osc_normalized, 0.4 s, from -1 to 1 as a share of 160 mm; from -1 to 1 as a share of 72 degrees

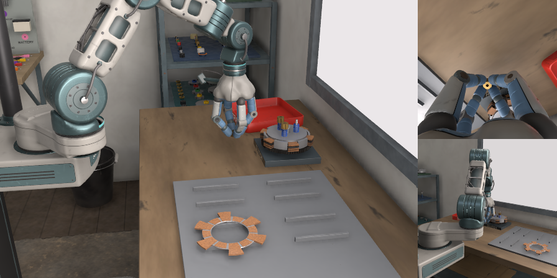R 544 54 78, 1 0 -100, 98 21 0, 13, tips 0 -16 156, 16 0 157, 0 16 157, -16 0 157. Base. Camera 355 -1121 582, 9 91 -41, 99 -11 -2

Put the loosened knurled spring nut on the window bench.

[-0.034, 0.000, -0.233, 0.004, -0.001, -0.079, 0.99, 0.000, 0.000, 0.000, 0.000, 0.000, 0.000, 0.000, 0.000, 0.000, 0.000, 0.000, 0.000, 0.000, 0.000, 0.000]
